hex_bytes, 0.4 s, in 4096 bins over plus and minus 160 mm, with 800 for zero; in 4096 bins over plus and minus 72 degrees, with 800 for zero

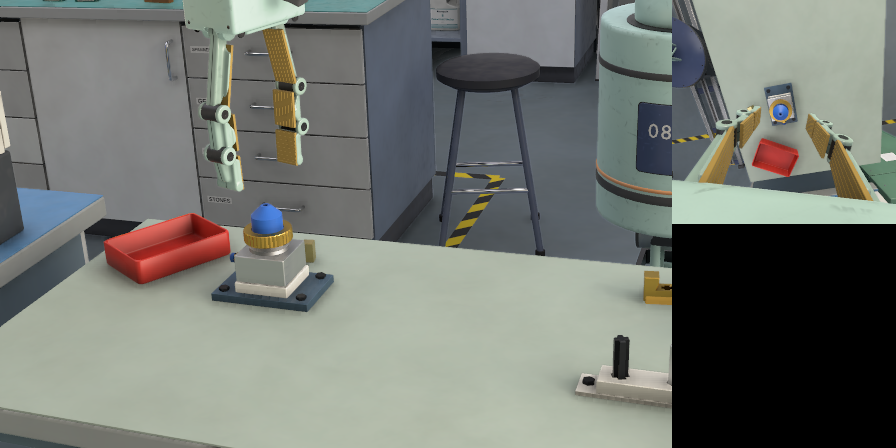R -118 427 1262, 0 100 0, -64 0 -77, 90. Camera 608, -2 38 92, 100 6 0

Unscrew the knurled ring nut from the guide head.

7C67B09CD8048029CB8E2
